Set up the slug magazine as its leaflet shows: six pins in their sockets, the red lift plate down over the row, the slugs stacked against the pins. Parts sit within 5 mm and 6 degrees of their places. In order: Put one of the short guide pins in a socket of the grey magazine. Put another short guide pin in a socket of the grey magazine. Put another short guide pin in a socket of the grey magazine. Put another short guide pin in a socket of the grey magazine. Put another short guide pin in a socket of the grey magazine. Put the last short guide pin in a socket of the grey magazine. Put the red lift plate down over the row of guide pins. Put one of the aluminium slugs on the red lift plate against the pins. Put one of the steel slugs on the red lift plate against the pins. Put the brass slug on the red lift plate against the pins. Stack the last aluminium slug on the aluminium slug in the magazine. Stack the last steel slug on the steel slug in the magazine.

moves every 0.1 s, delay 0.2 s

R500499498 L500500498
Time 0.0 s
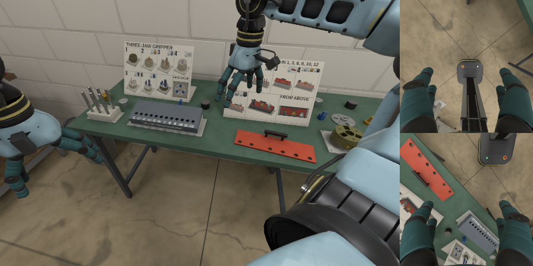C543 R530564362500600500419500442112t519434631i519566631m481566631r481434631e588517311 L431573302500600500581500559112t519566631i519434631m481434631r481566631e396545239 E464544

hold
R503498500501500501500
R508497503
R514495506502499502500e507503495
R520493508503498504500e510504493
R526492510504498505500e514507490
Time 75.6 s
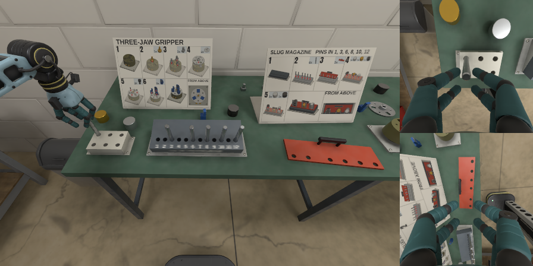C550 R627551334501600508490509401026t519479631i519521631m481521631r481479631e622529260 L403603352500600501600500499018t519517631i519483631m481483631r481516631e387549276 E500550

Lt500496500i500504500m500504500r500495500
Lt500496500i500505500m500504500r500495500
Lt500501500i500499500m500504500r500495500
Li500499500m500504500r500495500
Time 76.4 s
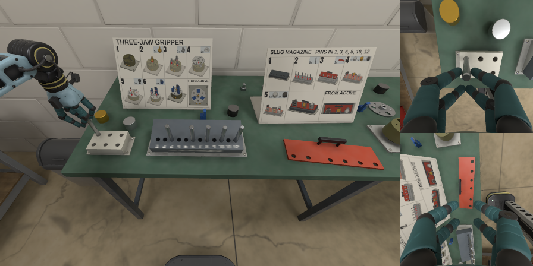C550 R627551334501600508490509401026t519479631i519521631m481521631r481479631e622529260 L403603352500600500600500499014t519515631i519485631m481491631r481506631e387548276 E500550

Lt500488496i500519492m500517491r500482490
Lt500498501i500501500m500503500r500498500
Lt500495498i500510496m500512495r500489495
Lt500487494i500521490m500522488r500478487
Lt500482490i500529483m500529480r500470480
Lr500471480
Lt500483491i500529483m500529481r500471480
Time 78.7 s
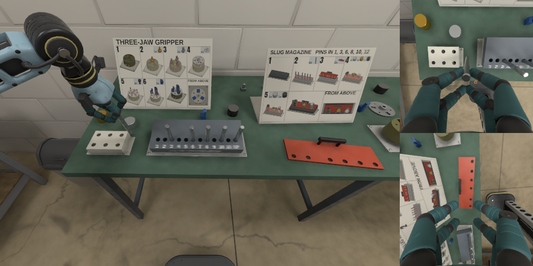C550 R627551334501600508490508401026t519479631i519521631m481521631r481479631e622529260 L441584339499598522600501499007t518512630i519489630m481495631r481504631e386543274 E500550

L546509485507500499500
L530515492
L515517498502500499500
L505514500
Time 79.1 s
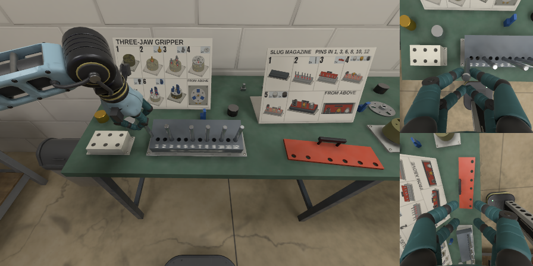C550 R627551334501600508490509401026t519479631i519521631m481521631r481479631e621529260 L459585334500595531600501500007t518512630i519489630m481495631r481504631e391540280 E500550

L501508500
hold
hold
hold
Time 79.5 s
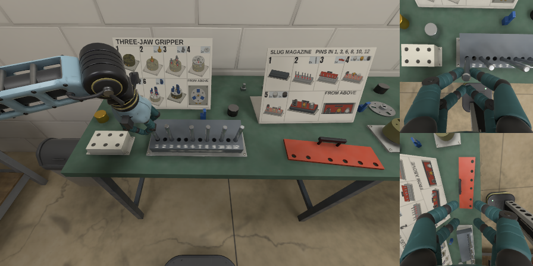C550 R627551334501600508490509401026t519479631i519521631m481521631r481479631e622529260 L462590334500595532600500499007t518512630i519489630m481495631r481504631e393542283 E500550

hold
L500500500501500501500
L501502500501500502500
L501504501500500503500
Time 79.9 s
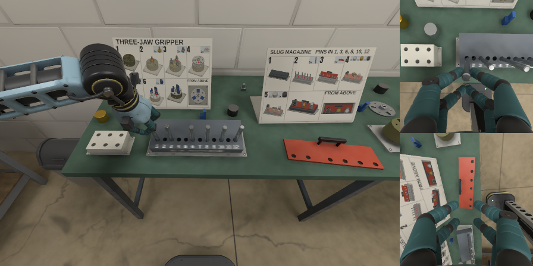C550 R627551334501600508490509401026t519479631i519521631m481521631r481479631e621529260 L462590334500595532600500499007t518512630i519489630m481495631r481504631e393542283 E500550

L501505501
L500506501
L500506500
L499506500
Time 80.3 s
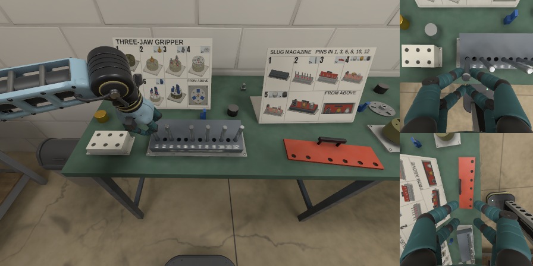C550 R627551334501600508490509401026t519479631i519521631m481521631r481479631e621529260 L463592334498595532600503499007t518512630i519489630m481495631r481504631e394542284 E500550

L499506500501500500500
L499506501
L500506501
L500506501
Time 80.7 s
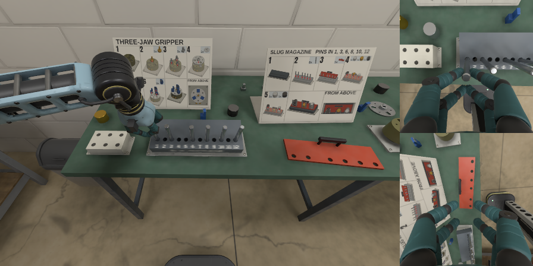C550 R627551334501600508490509401026t519479631i519521631m481521631r481479631e621529260 L463594335497595532600503500007t518512630i519489630m481495631r481504631e395543285 E500550

L499506500
L499506500
L499506500
L499506501
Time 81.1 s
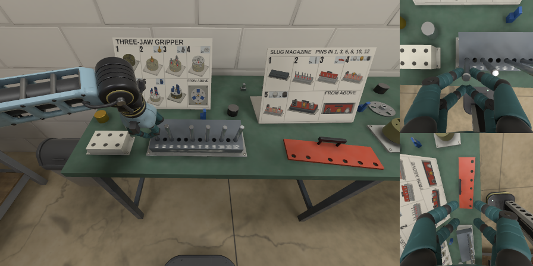C550 R627551334501600508490509401026t519479631i519521631m481521631r481479631e621529260 L463596336497595532600503499007t518512630i519489630m481495631r481504631e395544285 E500550

L499506501
L499506501
L499506501t500483492i500529483
L499506500
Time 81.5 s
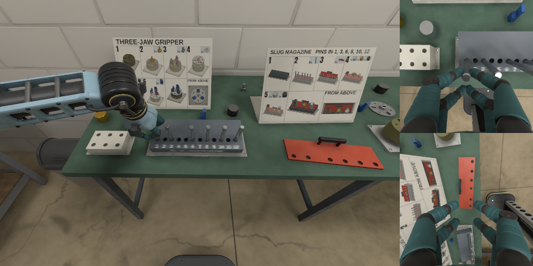C550 R627551334501600508490509401026t519479631i519521631m481521631r481479631e621529260 L463599336497595532600503500007t518512630i519489630m481495631r481504631e395545285 E500550

L499506500
L499505500
hold
hold
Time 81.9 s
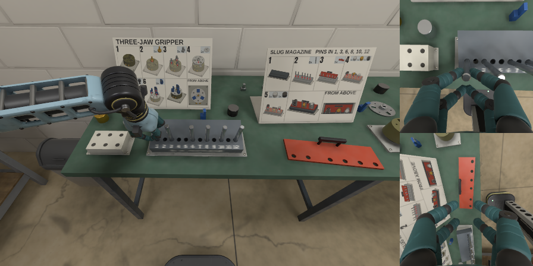C550 R627551334501600508490509401026t519479631i519521631m481521631r481479631e621529260 L463601337497595532600503500007t518512630i519489630m481495631r481504631e395546285 E500550

hold
hold
L499499499
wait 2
L499500499
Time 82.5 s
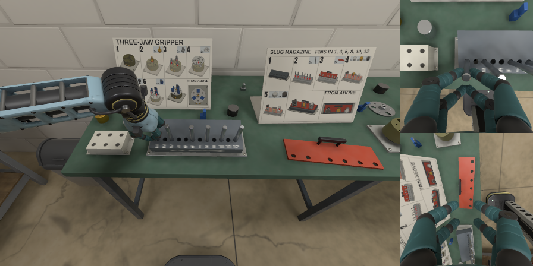C550 R627551334501600508490509401026t519479631i519521631m481521631r481479631e621529260 L463601337497595532600503500007t518512630i519489630m481495631r481504631e395546286 E500550

L499499499
hold
Lm500528481r500472480
Lm500527481
Lt500488495i500521489m500519488r500480487
Lt500497498i500506497m500504497r500496497
Lt500501500i500499500m500496500r500505500
L499500499t500503500i500497500m500493500r500507500
Lt500505500i500495500m500491500r500509500
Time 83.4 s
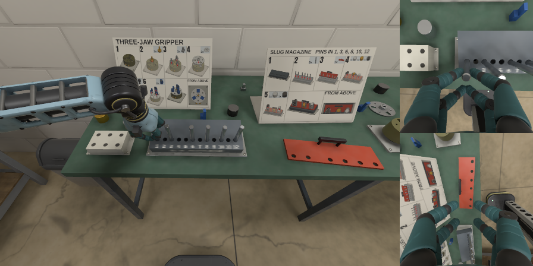C550 R627551334501600508490509401026t519479631i519521631m481521631r481479631e621529260 L463601337497595532600503500008t518513630i519488631m481494631r481505631e395546286 E500550

Lt500510501i500492500m500486501r500515501
Lt500506501i500494500m500490500
Lt500501501i500497500r500508500
R499502500 L499497498m500498500r500502499
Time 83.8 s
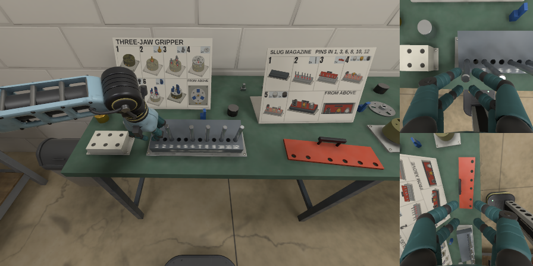C550 R627551334501600508490509401026t519479631i519521631m481521631r481479631e621529260 L463601337497595532600503499019t518518630i519483631m481485631r481514631e395546286 E500550

R499513503 L499487495t500499500
R499528508 L498474492r500499500
R499544513500501500500 L489462490499500500500m500501500
R500555516 L478456491497500500500
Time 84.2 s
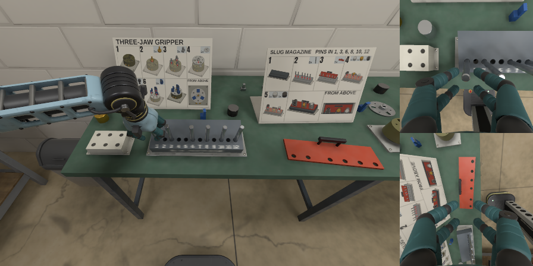C550 R627553334501600509490509401026t519479631i519521631m481521631r481479631e622529260 L463600337497595532600503499024t518520631i519480631m481479631r481521631e395545285 E500550

R500561518 L462461495495500500500r500499500
R499564519501501500500 L449469499492500499500m500501500
R499564519 L440475501491500499500
R499565519501501500500e496510514 L437477502490499499500
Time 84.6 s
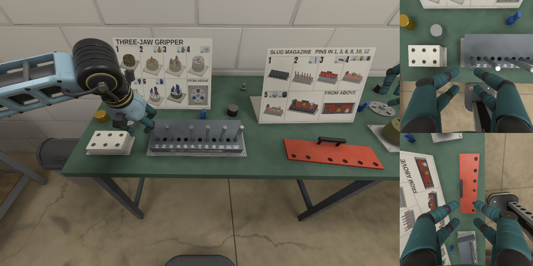C550 R627570340501600508489508401026t519479631i519521631m481521631r481479631e622534261 L456587334498595530600503499024t518520631i519480631m481479631r481521631e391542280 E500550

R499565519501501500500 L437478503491499500500
R500562517 L438477503491499500500
R500554512501501500500 L438477503491500500500
R500542507 L438478502490500500500e495495489
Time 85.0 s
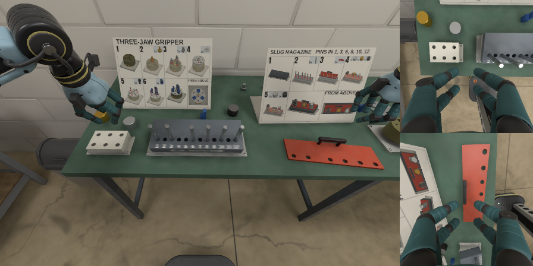C550 R627592347501600507488507401026t519479631i519521631m481521631r481479631e622538266 L436579335499598520600501499024t518520631i519480631m481480631r481520631e384542271 E500550

R500527502 L437478502491500500500
R499515500 L439478502491499500500
L448481501492499500500
L460486501494500500500
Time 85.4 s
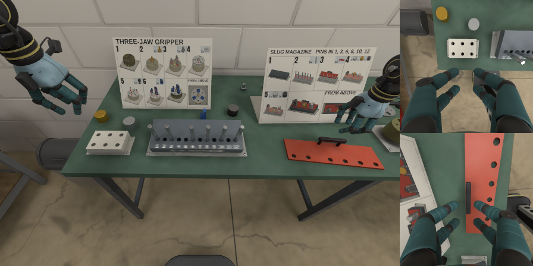C550 R628608350501600507487507401026t519479631i519521631m481521631r481479631e620542270 L416571336500600509600500499024t518520631i519480631m481480631r481520631e382541266 E500550

L474491501496500501500
L484495500
hold
hold
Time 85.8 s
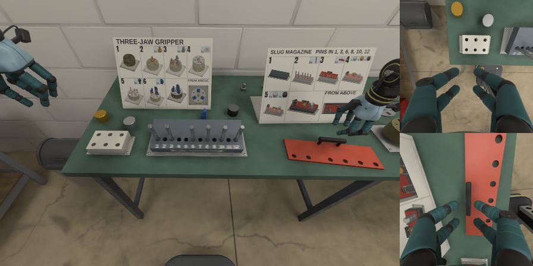C550 R628610350501600508487508401026t519479631i519521631m481521631r481479631e620543270 L401566336501600501600499500024t518520631i519480631m481480631r481520631e383540267 E500550

R500499499 L499499499
hold
hold
R500501499 Lt500502500i500498500m500498500r500502500
R500510498 Lt500514500i500486500m500486500r500513500
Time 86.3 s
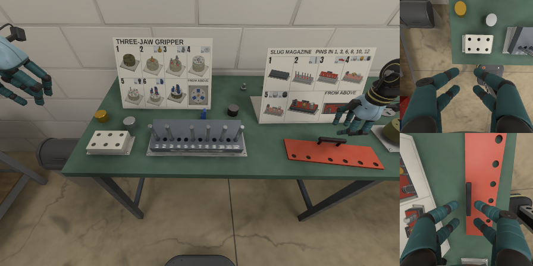C550 R628610351501600508487508401026t519479631i519521631m481521631r481479631e620543270 L399565337500600501600500500024t518520631i519480631m481480631r481520631e383539267 E500550

R500521498501500500500 Lt500519500i500480500m500480500r500520500
R500529498 Lt500516500r500517500
R501532498501501500500 Li500490500
R500529499
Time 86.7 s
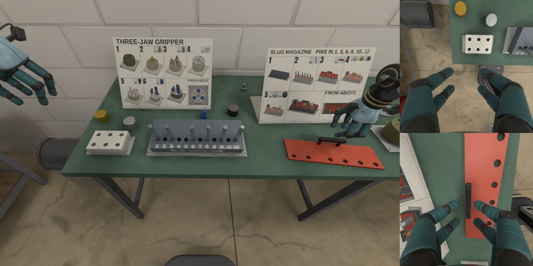C550 R628614350501600508487508401026t519479631i519521631m481521631r481479631e620544271 L399565337500600501600500500052t518535631i519466631m481467631r481533631e383539267 E500550

R500524499
R500516499
R500510498
hold
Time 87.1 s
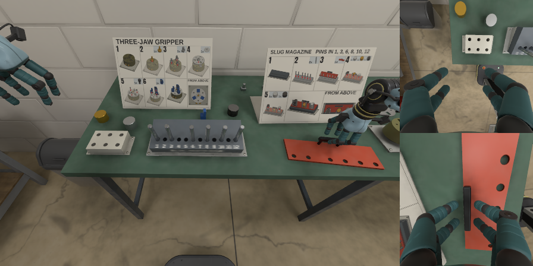C550 R628625350501600509486509401026t519479631i519521631m481521631r481479631e619547272 L399565337500600501600500500063t518540631i519460631m481460631r481540631e383539267 E500550

hold
R500500499
hold
hold
hold
